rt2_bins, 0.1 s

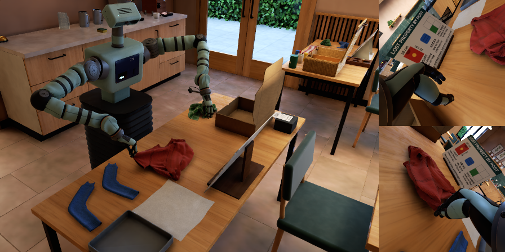R 381 -296 89, 0 0 -100, 86 50 0, 0, tips 11 46 102, 17 35 102, 1 44 106. L 518 190 147, 0 1 -100, -87 50 1, 36, tips 13 -15 104, 17 -64 106, 4 -64 106. Base. Camera 1300 -1157 968, -48 72 -50, 82 57 2

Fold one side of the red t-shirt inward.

0 128 128 128 128 128 128 255 128 128 128 128 128 128 128 128 128 128 128 128 128 128 128 139 128 128 128 128 128 128 128 128 128 128 128 128
